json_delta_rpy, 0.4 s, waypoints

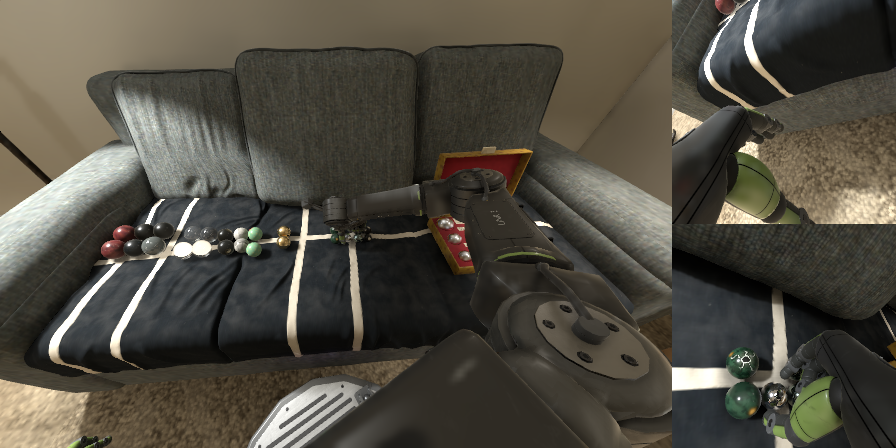R 512 -328 19, 0 -1 -100, 53 -85 1, 24, tips 15 20 124, 15 74 126, 7 43 74, -10 41 66, -22 39 59. L 264 350 -26, 0 0 -100, -100 0 0, 96, tips 15 12 123, 21 -106 124, 4 -106 125, -13 -107 122, -28 -104 102. Base. Head -30 45. Camera 90 -41 580, 61 -35 -71, -50 -87 0

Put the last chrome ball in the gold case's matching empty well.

{"right": {"position": {"x": -0.2, "y": 0.1, "z": -7.4}, "rotation": {"roll": 0.0, "pitch": -0.1, "yaw": 0.0}, "grip": 0.23, "thumb": {"thumb_x": 0.0, "thumb_y": 1.9, "thumb_z": 0.0}, "index": {"index_x": 0.0, "index_y": -3.0, "index_z": -0.5}, "middle": {"middle_x": 0.0, "middle_y": 0.0, "middle_z": -0.5}, "ring": {"ring_x": 0.0, "ring_y": 0.0, "ring_z": 0.2}, "little": {"little_x": 0.8, "little_y": -0.5, "little_z": 0.1}}, "left": {"position": {"x": 0.1, "y": 0.1, "z": -0.2}}, "base": {"forward": 0.1, "left": 0.2, "turn_left": 0.0}}
